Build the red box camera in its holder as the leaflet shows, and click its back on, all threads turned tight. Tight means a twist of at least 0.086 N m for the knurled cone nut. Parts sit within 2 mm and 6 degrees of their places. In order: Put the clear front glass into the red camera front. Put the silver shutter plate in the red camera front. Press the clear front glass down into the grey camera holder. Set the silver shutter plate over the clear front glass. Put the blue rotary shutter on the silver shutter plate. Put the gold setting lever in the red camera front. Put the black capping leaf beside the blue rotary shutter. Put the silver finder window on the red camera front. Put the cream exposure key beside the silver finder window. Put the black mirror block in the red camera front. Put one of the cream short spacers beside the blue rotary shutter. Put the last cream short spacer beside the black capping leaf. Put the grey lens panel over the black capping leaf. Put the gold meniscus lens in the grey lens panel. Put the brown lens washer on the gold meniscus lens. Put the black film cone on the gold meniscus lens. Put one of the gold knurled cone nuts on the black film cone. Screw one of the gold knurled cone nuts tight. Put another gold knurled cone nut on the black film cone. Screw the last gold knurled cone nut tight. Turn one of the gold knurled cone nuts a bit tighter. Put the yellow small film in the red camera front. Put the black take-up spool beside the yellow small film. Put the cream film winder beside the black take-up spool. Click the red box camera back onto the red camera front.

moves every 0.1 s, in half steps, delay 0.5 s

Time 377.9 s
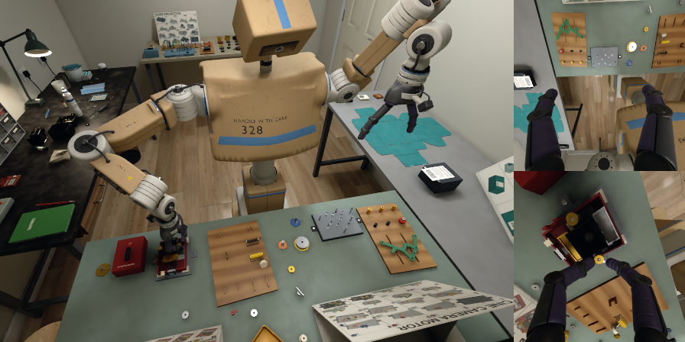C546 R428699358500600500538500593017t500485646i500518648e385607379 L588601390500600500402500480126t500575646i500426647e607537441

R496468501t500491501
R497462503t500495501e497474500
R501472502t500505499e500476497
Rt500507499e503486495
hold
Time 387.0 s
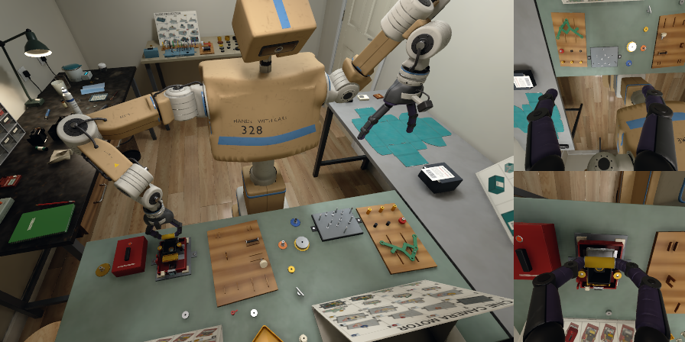C546 R416696365500600500598500520042t500471646i500529646e376600388 L588601390500600500402500480126t500575646i500426647e607537442

hold
hold
R500508503
R498518501
R498522501
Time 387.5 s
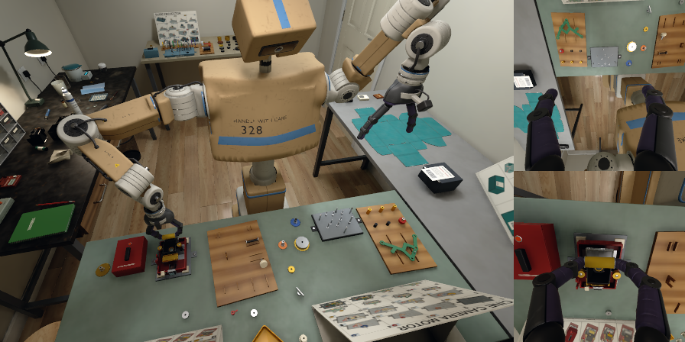C546 R417696365500600500598500520042t500471646i500529646e377600388 L588601390500600500402500480126t500575646i500426647e607536442

R500518503
R501514504
R501508502
R501506502
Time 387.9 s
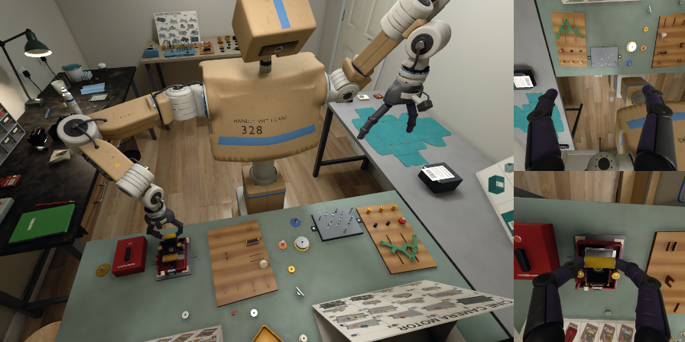C546 R417697365500600500598500520042t500471646i500529646e377601388 L588601390500600500402500480126t500575646i500426647e607536442

R501504502
hold
hold
Rt500510498i500484496
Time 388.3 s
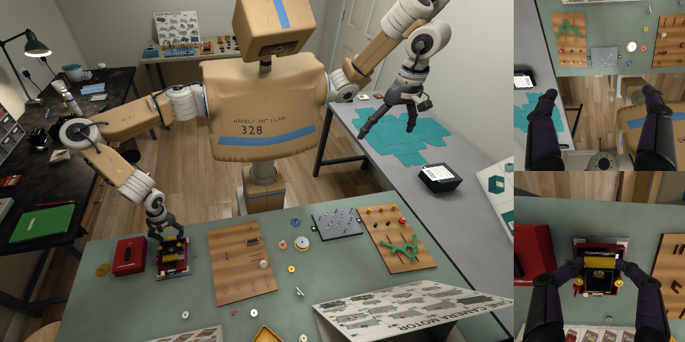C546 R416702365500600501598500520042t500471646i500529646e377603387 L588601390500600500402500480126t500575646i500426647e607536442

Rt500504499i500495499
Rt500499500i500501500
Rt500497500i500503500
Rt500496500i500504500
hold
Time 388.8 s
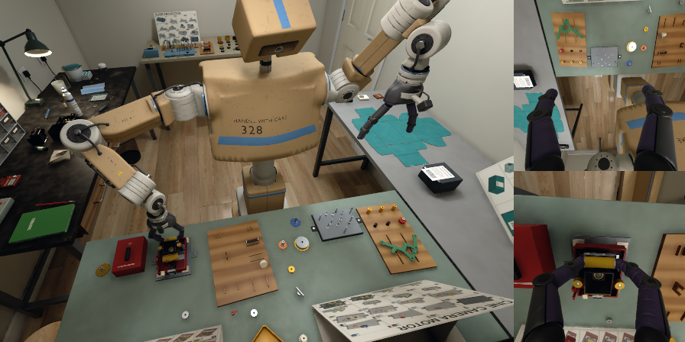C546 R416703365500600500598500520044t500470646i500530646e378603387 L588601390500600500402500480126t500575646i500426647e607536442

hold
hold
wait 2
R501482504
R501466504t500499500
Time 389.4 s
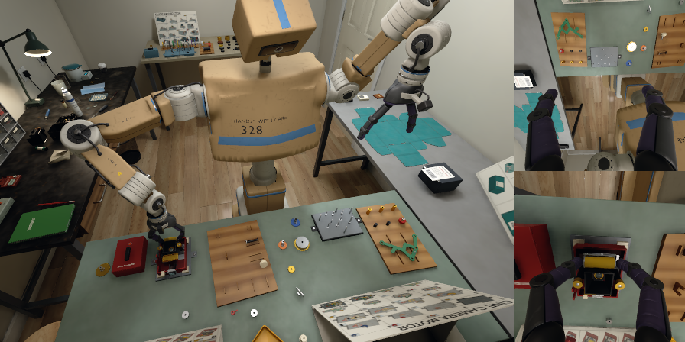C546 R416703365500600500598500520052t500466646i500534646e378603387 L588601390500600500402500480126t500575646i500426647e607536442

R501456502
R501454502
R500470503
R501488502
R501496502
hold
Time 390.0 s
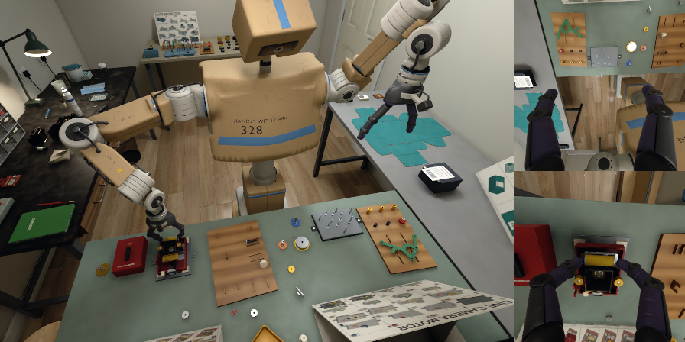C546 R416700365500600500598500520052t500465646i500534646e377602388 L588601390500600500402500480126t500575646i500426647e607536442

R505496503t500498500i500503500
R525498505
R551498505
R582498505500498500500
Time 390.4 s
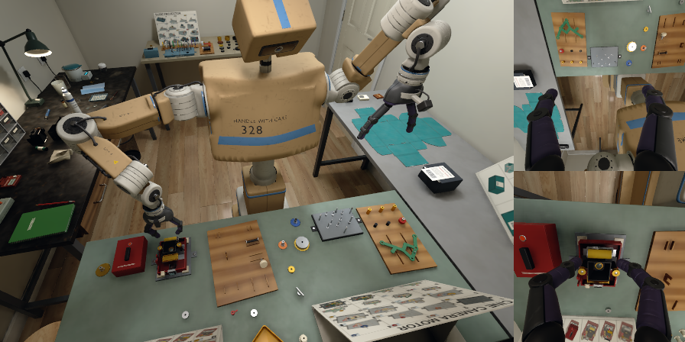C546 R416694365500600500598500520053t500465646i500534646e376600389 L588601390500600500402500480126t500575646i500426647e607536442

R607500508
R623500508499498498500e601500412
R630500510499496498500
R625498511
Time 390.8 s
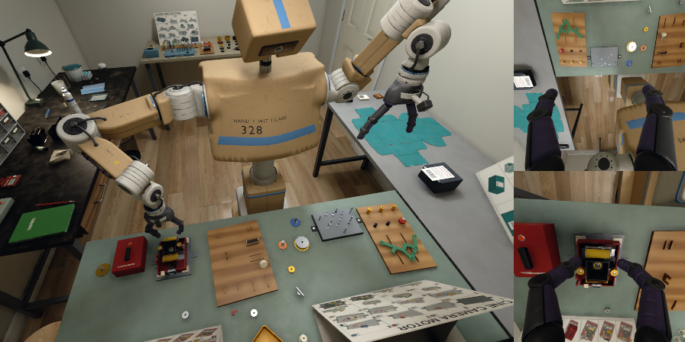C546 R418694366500600500598500520056t500463646i500536646e377600387 L588601390500600500402500480126t500575646i500426647e607536442

R628500511502498499500
R625500511502498499500e632500459
R627502509499496498500e639488471
R621510509e631498486
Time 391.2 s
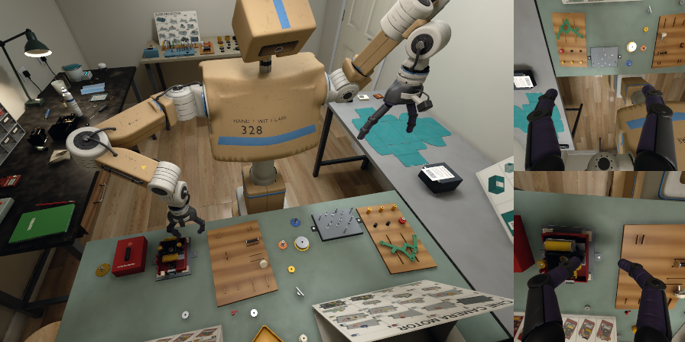C546 R439695366500600500598500521057t500463646i500537646e393600371 L588601389500600500402500480126t500575646i500426647e607537442

R611518509e612516498
R584520508499498498500
R556518505
R528510503
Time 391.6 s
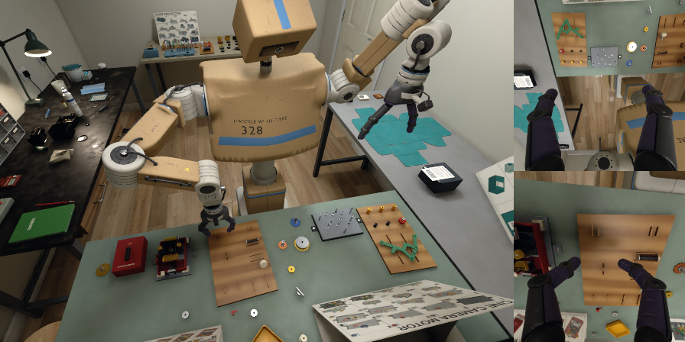C546 R466695368499600501597500523057t500463646i500537646e420601359 L588601390500600500402500480126t500575646i500426647e607537442

hold
hold
hold
hold
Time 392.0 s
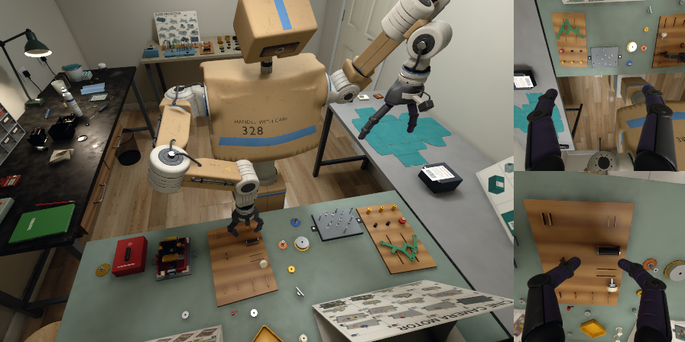C546 R489699369499600500597501525057t500463646i500537646e445603357 L589601390500600500402500480126t500575646i500426647e607537442

hold
R496498501
R493498501
hold
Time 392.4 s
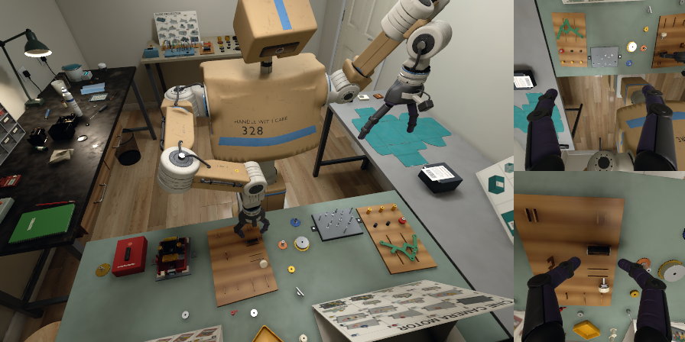C546 R493700369500600500597501525057t500463646i500537646e448605358 L589601390500600500402500480126t500575646i500426647e607537442

hold
R498498501
hold
R498506501
R500524503
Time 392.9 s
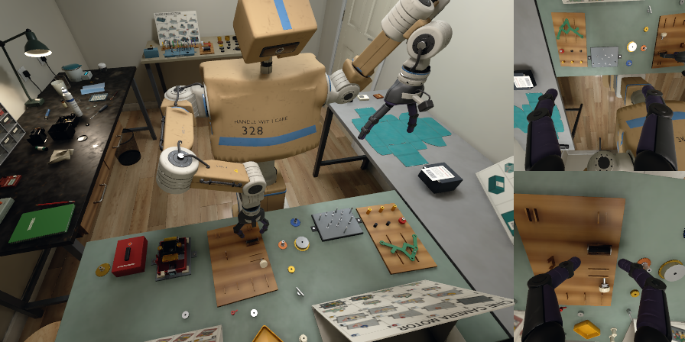C546 R492700369500600500597500525057t500463646i500537646e448605358 L589601390500600500402500480126t500575646i500426647e607537442

R500538503
R497544503
R497538503
R498530501
R497520503
